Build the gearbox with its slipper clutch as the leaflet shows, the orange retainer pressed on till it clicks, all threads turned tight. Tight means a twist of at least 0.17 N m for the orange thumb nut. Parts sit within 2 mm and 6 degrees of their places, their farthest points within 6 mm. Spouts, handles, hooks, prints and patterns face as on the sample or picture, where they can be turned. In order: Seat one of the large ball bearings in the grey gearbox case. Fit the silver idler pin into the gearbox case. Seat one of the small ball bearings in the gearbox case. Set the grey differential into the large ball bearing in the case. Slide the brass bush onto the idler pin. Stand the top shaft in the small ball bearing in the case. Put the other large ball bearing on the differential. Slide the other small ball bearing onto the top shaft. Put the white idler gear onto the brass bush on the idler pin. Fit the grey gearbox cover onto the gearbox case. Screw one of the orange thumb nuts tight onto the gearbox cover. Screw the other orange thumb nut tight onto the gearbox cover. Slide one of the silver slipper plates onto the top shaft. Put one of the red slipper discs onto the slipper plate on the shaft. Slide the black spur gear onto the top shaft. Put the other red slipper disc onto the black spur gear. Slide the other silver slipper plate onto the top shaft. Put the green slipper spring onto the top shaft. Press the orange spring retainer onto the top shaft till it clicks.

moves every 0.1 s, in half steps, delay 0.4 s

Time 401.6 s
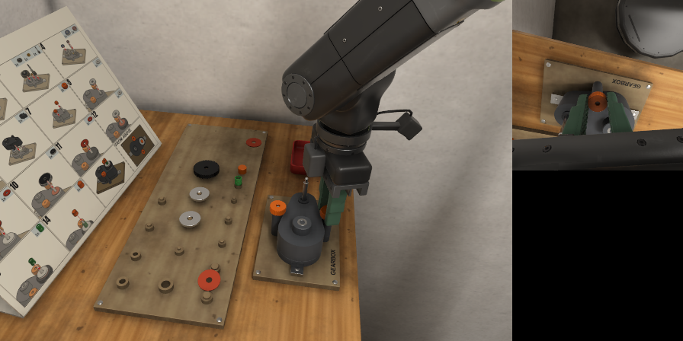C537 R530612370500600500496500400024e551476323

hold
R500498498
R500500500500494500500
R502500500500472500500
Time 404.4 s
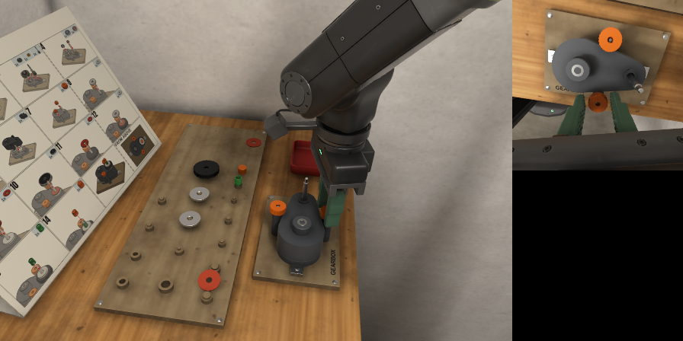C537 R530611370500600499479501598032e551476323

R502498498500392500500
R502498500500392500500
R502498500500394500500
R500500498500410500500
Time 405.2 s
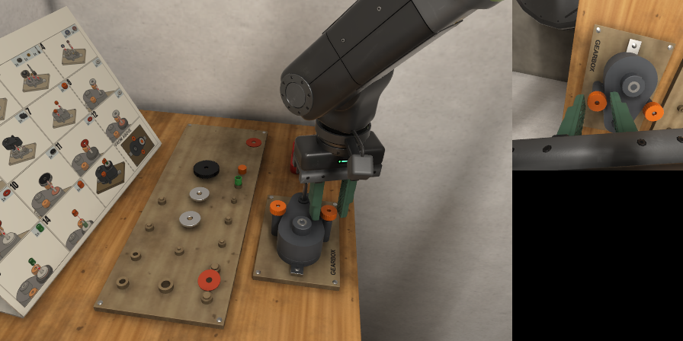C537 R530611370501600500403501476032e551476323

R500500498500500500468
hold
hold
hold
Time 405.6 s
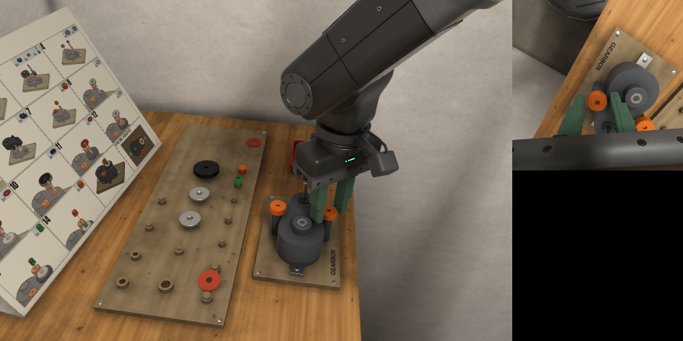C537 R530611370501600500412501453032e551476323

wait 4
R500498498500528502500
R500498498500558502500
R500498498500582502500
R500498498500598502500
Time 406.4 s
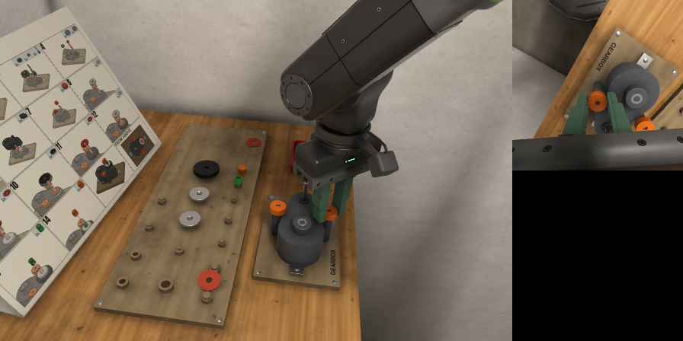C537 R530611370501600500412501453024e551476323

R500498498500606502500
R500498498500608502500
R498498498500608500500
R498498498502608500500
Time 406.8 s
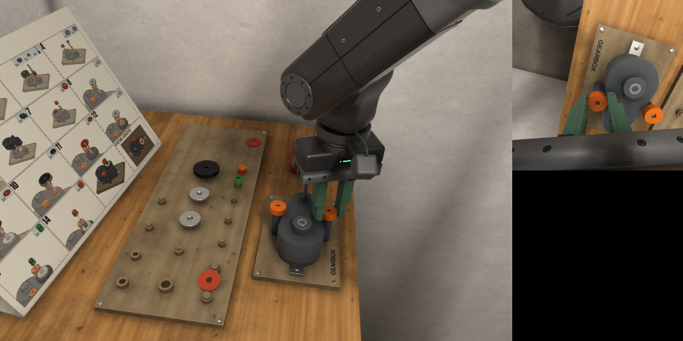C537 R530611370501600500401501489024e551476323

R498498498502608500500
R498498498500608502500
R498498498500608502500
R498498498500608500500
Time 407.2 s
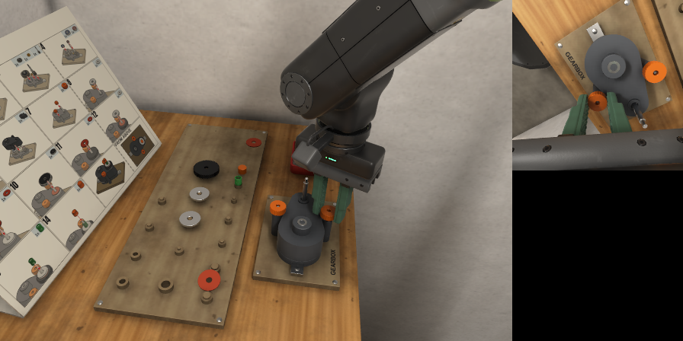C537 R530611370501600500423501564024e551476323

R498498498500608500500
R498498500502608500500
R498498500502608500500
R498498500502608500500
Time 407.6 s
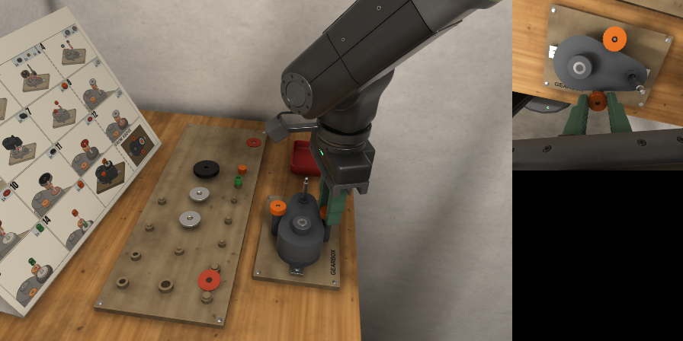C537 R530611370500600499503501600024e551476323

R498498500502608500500
R498498500502608500500
R498498500502608500500
R498498500500608500500
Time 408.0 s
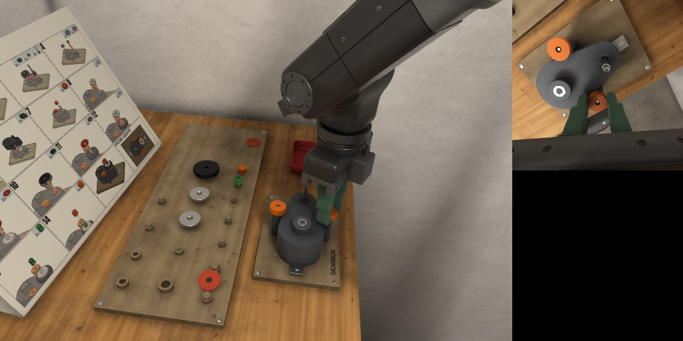C537 R530611370500600499567500574024e551476323

R500498500500608500500
R500498500500608500500
R500498500500608500500
R500498500500608500500
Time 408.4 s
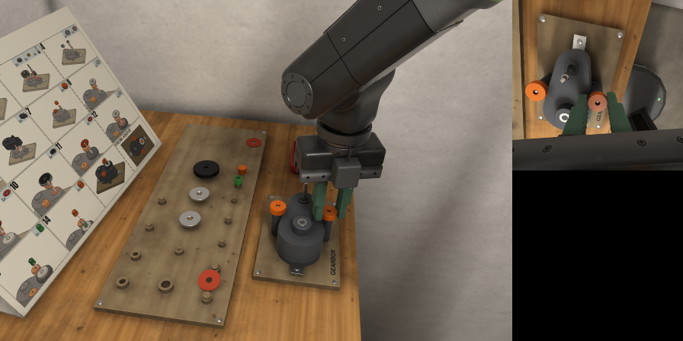C537 R530611370500600500600500502024e551476323

R500498500500608500500
R500498500500608500500
R500498500500608500500
R500498500500606500500
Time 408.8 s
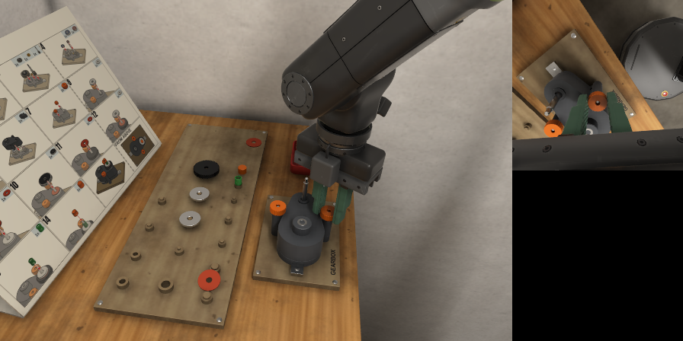C537 R530612370500600500570500429024e551476323

R500498498500590500500
R500498498500570500510
R500498498500540500508
hold
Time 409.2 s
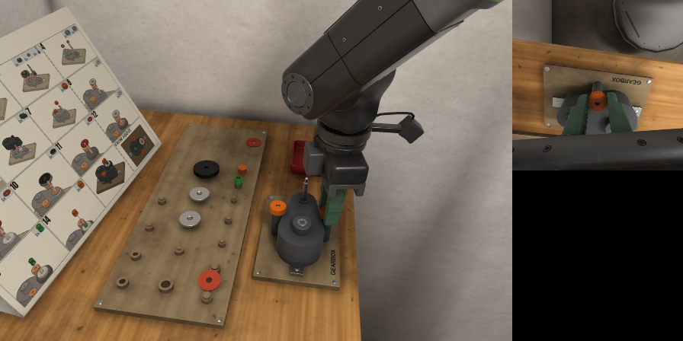C537 R530612370500600500497500400024e551476323

hold
R500498498500496500500
R502498500500474500500
R502498500500446500500
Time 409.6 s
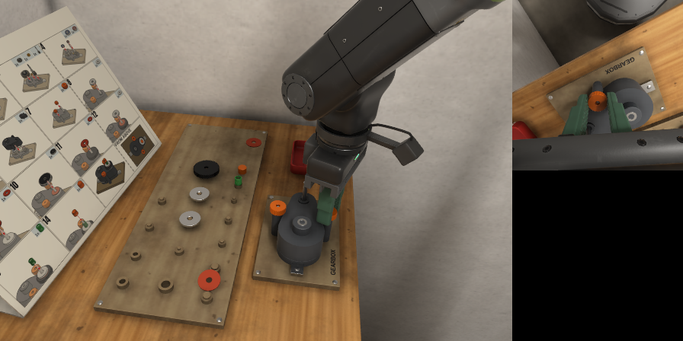C537 R530612370500600500448500415024e551476323

R502500498500418500500
R500500498500400500500
R500500498500394500500
R502498498500392500500
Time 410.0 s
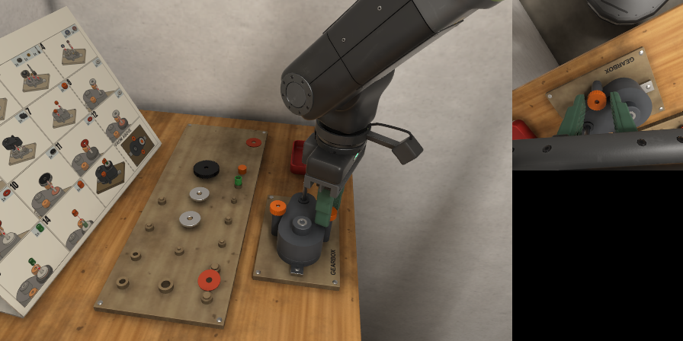C537 R530611370500600500454500411032e551476323

R502498498500392500500
R502498500500392500500
R500500500500392500500
R500500498500392500500
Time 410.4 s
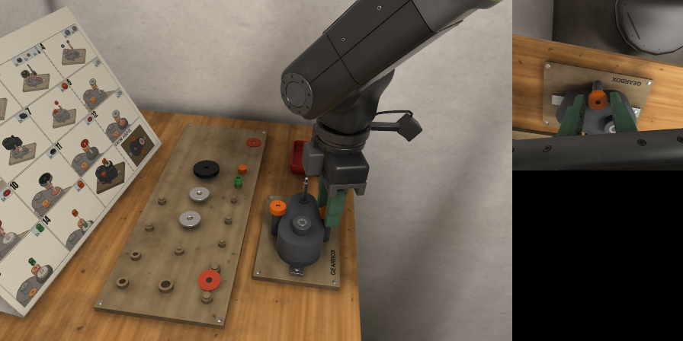C537 R530611370500600500521500402032e551476323

R500498498500392500500
R502498498500392500500
R502500498500392500500
R502500498500392500500
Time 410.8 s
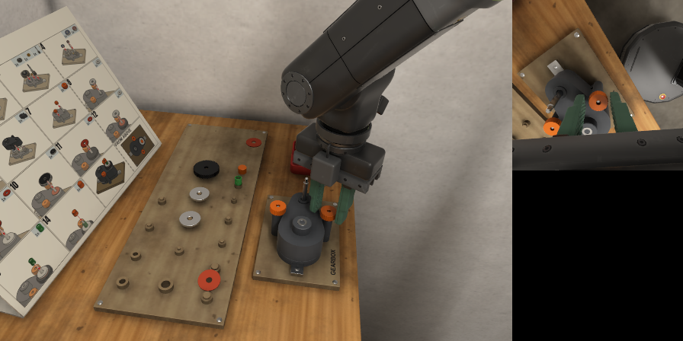C537 R530611370500600500586500448032e551476323

R502498500500392500500
R502498500500392500500
R500500498500392500500
R500500498500392500500
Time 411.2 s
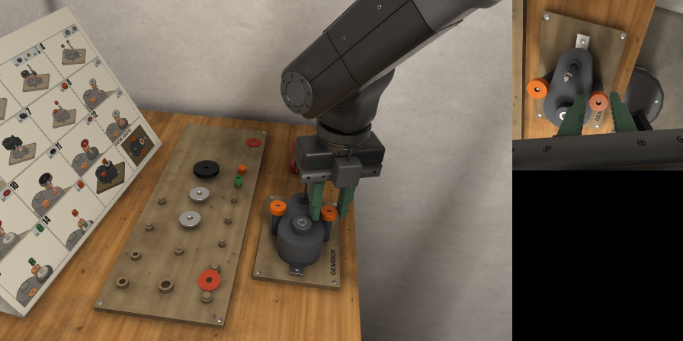C537 R530611370500600500596500526032e551476323

R502498498500392500500
R502498498500392500500
R502498498500392500500
R500500500500392500500
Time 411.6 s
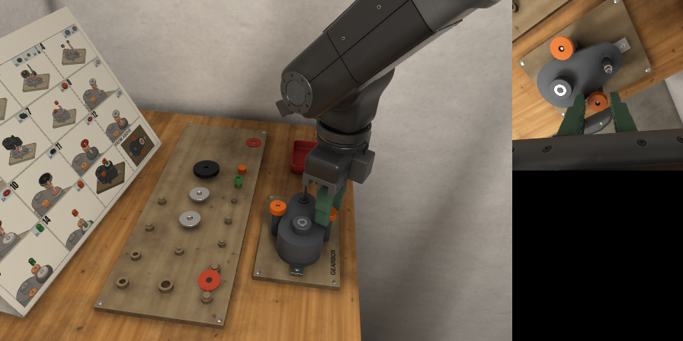C537 R530611370500600500547500588032e551476323

R500500500500392500500
R500500498500392500500
R502498498500392500500
R502498498500392502500
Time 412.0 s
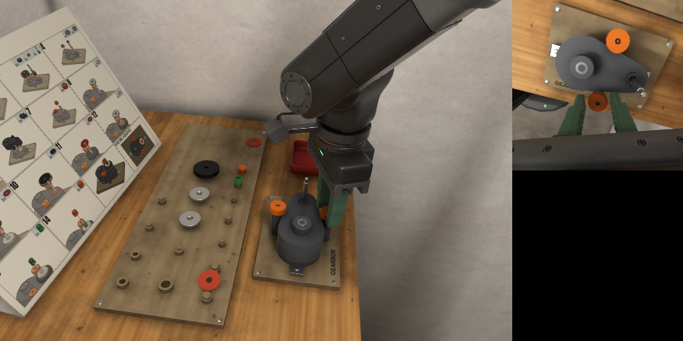C537 R530611370500600499469501595032e551476323

R502498500500392502500
R502500500500394500500
R500500498500410500500
R500498498500432500500
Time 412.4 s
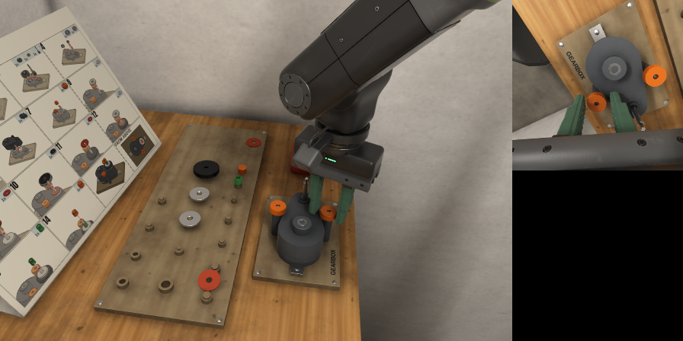C537 R530611370501600500410501543032e551476323

R502498498500462500500
R502500500500486500500
hold
R500498498502500500468
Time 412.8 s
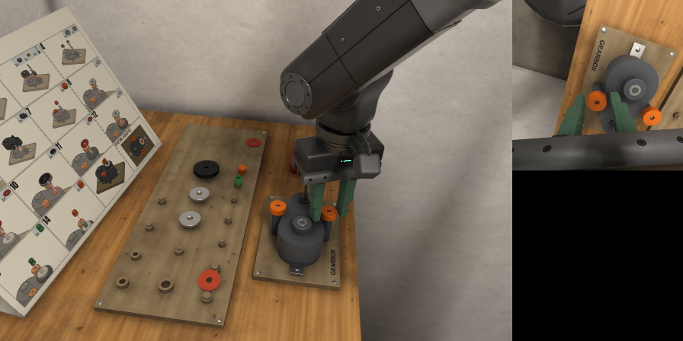C537 R530611370500600500405500469032e551476323

hold
hold
R502500500
hold
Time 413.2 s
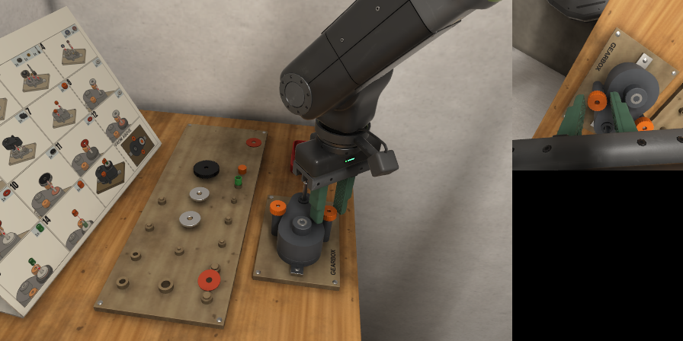C537 R530611370501600500412500453032e551476323

hold
hold
hold
R500500500500528502500
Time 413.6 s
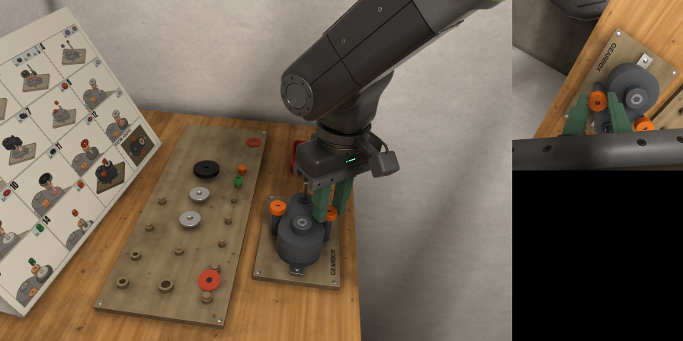C537 R530611370501600501412501453024e551476323

R500500500500558502500
R500500500500582502500
R500500500500598502500
R500500500500606502500
R500500500500608502500
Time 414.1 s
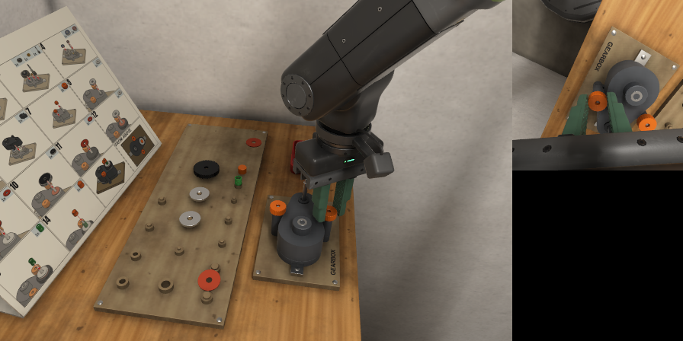C537 R530611370501600500406501466024e551476323

R500500500500608500500
R500500500500608500500
R500500500502608500500
R500498498500608500500
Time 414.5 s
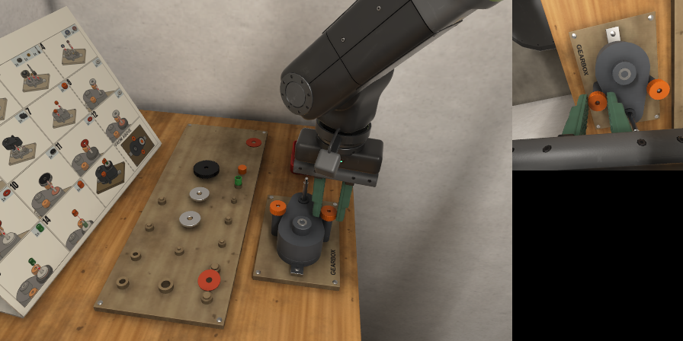C537 R530611370501600500407501537024e551476323

R500498498500608500500
R500498498500608500500
R500498498500608500500
R500498498500608500500
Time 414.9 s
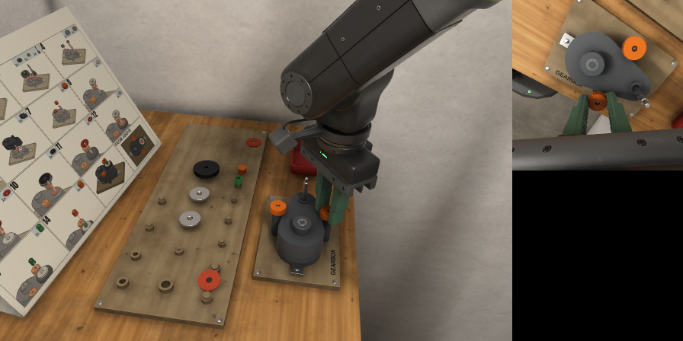C537 R530611370500600500463501593024e551476323

R500498498500608500500
R500498498500608500500
R500498498500608500500
R500498498500608500500
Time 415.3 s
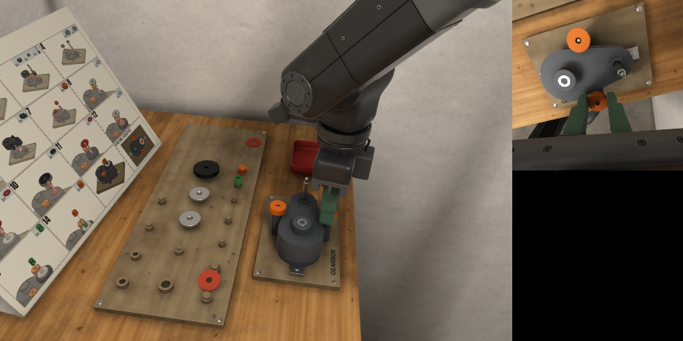C537 R530611370500600499542501591024e551476323

R500498498500608500500
R500498498500608500500
R500498498500608498500
R500498498500608498500
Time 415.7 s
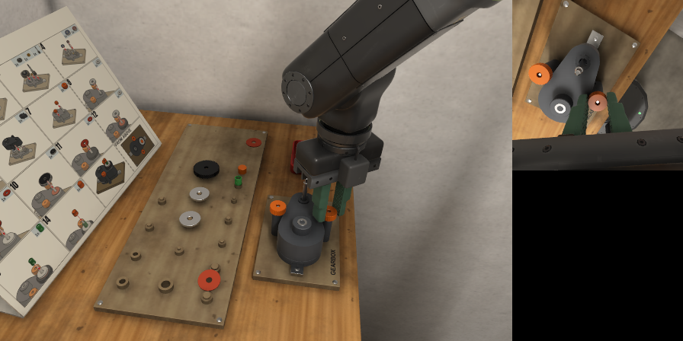C537 R530611370500600499595501532024e551476323

R498498498500608500500
R498498498500608500500
R498498498500608500500
R498498498500608500500
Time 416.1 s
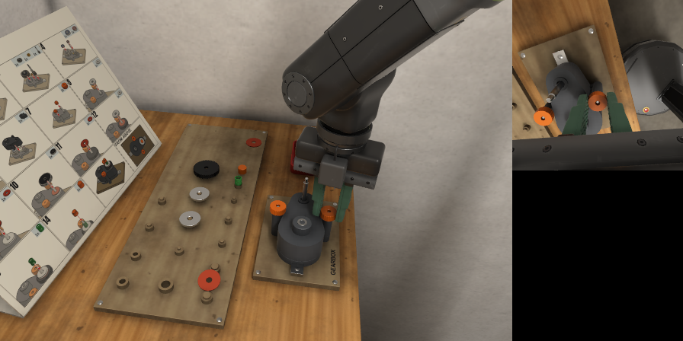C537 R530611370500600500589500454024e551476323

R498498498500608500500
R498498500500606500500
R498498500500590500500
R498498500502570502510
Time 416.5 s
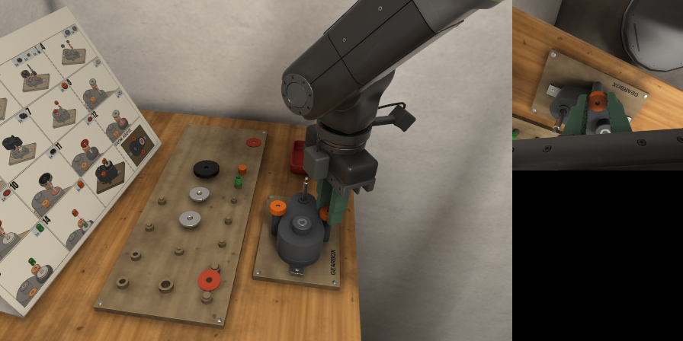C537 R530611370500600500528500404024e551476323

R498498500502540502508
hold
R498498500500502500500
hold
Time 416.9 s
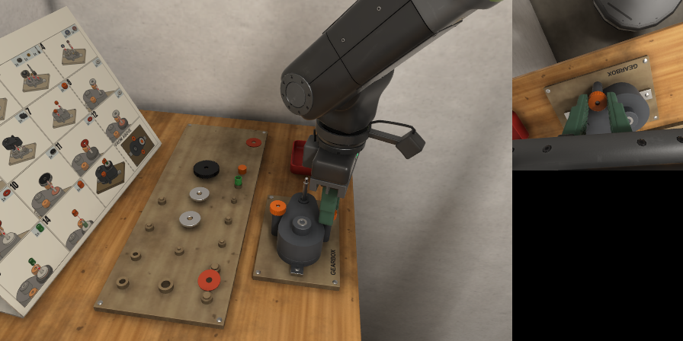C537 R530611370501600500458500409024e551476323

hold
R502500498500494500500
R502500498500472500500
R502498498500446500500
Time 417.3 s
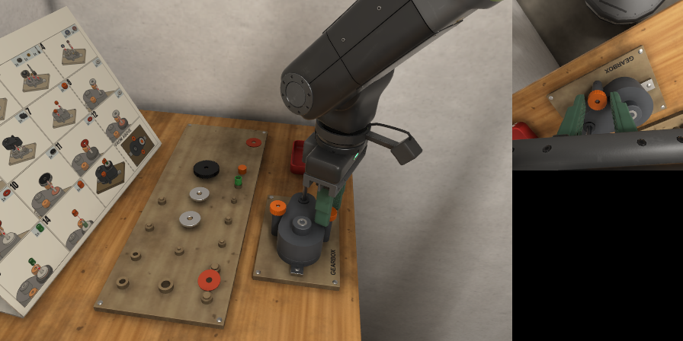C537 R530611370500600500447500415032e551476323

R502498498500420500500
R502498498500400500500
R502500498500392500500
R500500498500392500500
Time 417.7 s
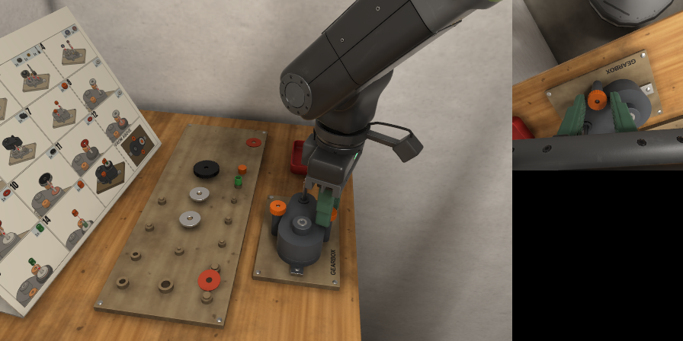C537 R530611370500600500460500408032e551476323

R500498500500392500500
R500498500500392500500
R502500498500392500500
R502500498500392500500
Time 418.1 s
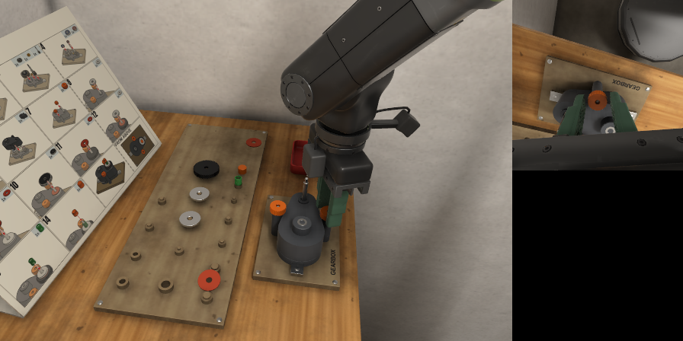C537 R530611370500600500532500405032e551476323

R502498498500392500500
R500498500500392500500
R500498500498392500500
R502500498498392500500
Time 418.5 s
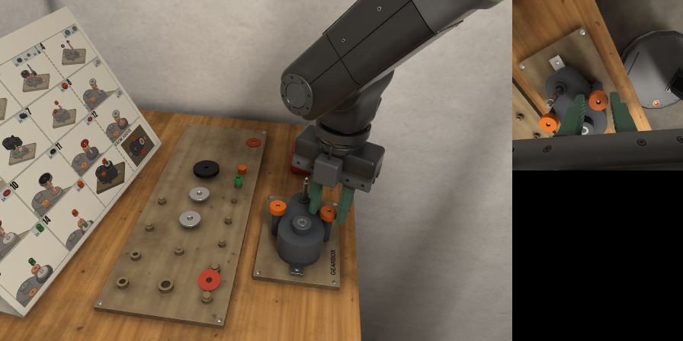C537 R530611370500600500591500458032e551476323

R502500498500392500500
R502498498500392500500
R500498498500392500500
R500500498500392500500
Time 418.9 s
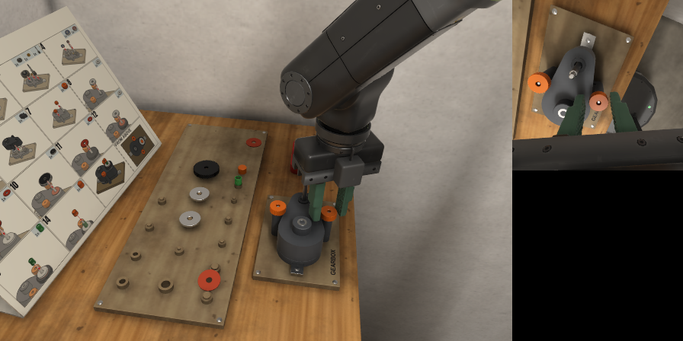C537 R530611370500600500593500537032e551476323

R502500498500392500500
R502498500500392500500
R502498500500392500500
R500500498500392500500
